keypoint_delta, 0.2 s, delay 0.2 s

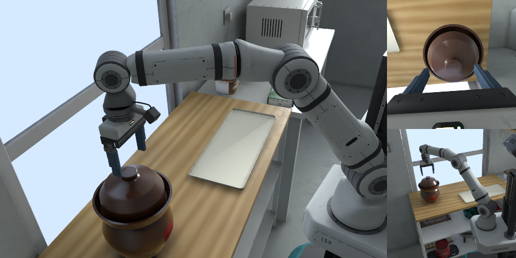R -175 518 651, 0 100 0, -42 0 -91, 93. Base. Camera 819, -3 56 83, 100 5 0

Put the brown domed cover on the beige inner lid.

R582473509507501514493501484 B500500500
